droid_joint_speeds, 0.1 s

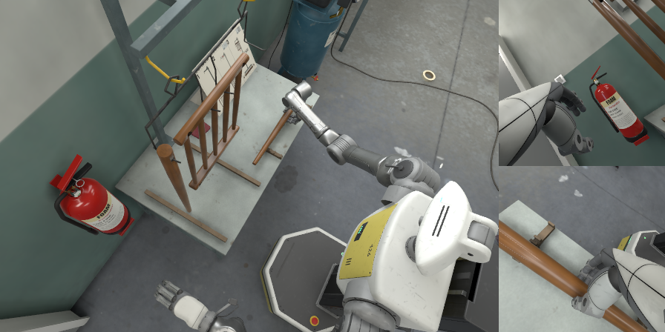R joints 25 26 19 59 15 -94 158, 577 -609 54, 56 1 -83, -83 -1 -56, 29, tips 15 27 134, 24 73 135, 6 73 135, -12 72 132. L joints -13 52 -12 126 -25 -33 72, 553 394 343, 71 1 -71, -71 0 -71, 52, tips 13 -17 134, 25 -85 135, 7 -85 135, -11 -85 131. Torso joints 667. Base. Camera 418 317 1373, 13 -38 -92, -86 -50 9

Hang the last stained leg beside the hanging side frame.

[-0.09, 0.00, 0.04, 0.68, -0.01, -0.50, -0.13, 0.86, 0.000, 0.000, 0.000, 0.000, 0.000, 0.000, 0.000, 0.000, 0.000, 0.000, 0.000, 0.000, 0.01, 0.03, 0.00, 0.02, 0.03, -0.03, 0.00, 0.50, 0.000, 0.000, 0.000, 0.000, 0.000, 0.000, 0.000, 0.000, 0.000, 0.000, 0.000, 0.000, -0.011, 0.000, 0.000, 0.00]
